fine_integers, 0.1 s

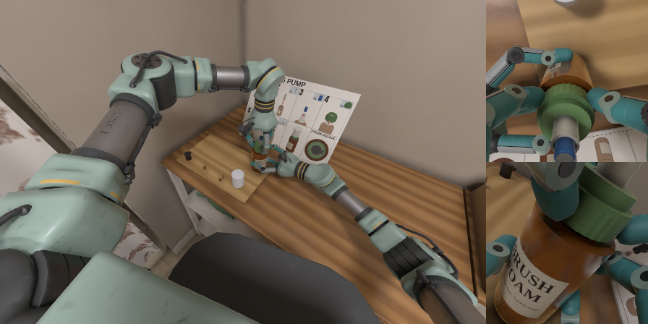R 595 127 862, 31 93 -19, 95 -32 0, 53, tips 0 -54 148, 20 15 148, -19 15 148. L 578 136 930, -1 0 -100, -6 100 0, 42, tips 0 28 146, 25 -15 146, -25 -14 146. Base. Head 20 47. Camera 102 28 1367, 64 23 -74, 34 -94 0
59504,12716,86219,-16047,-11591,-13256,5277,0,-5384,14767,2038,1475,14799,-1888,1507,14809,57763,13583,93037,948,-31257,-24,4174,0,2823,14622,2549,-1497,14617,-2506,-1423,14618,0,0,0,3505,8212

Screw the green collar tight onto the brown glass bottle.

59494,12715,86223,-16034,-11581,-13264,3781,0,-2974,14469,1574,46,14444,-1553,138,14474,57737,13557,93046,-6964,-30502,-7,2706,0,1260,14045,484,-248,13677,-451,-310,13687,12,-8,6,3499,8212
